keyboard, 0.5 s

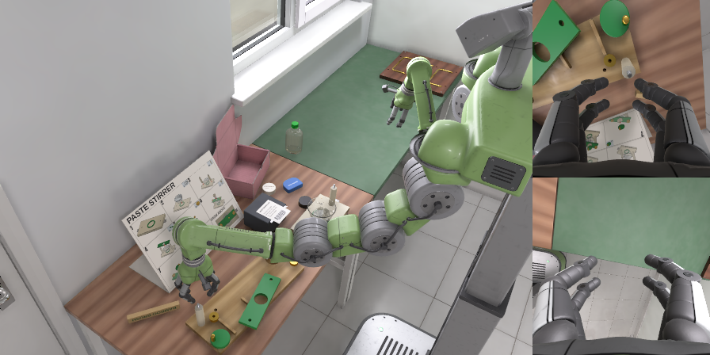R 500 1005 1490, -7 94 34, 28 -30 91, 66, tips 19 -41 147, 18 41 147, -18 41 147, -18 -41 146. L -193 1133 777, -2 100 0, -88 -1 -47, 35, tips 18 25 146, 18 -26 147, -18 -25 146, -18 26 147. Base. Camera 1275, 0 67 75, 100 0 0

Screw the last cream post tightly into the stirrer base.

R> x1 L> a10 f2 s9 q5 l1 x1
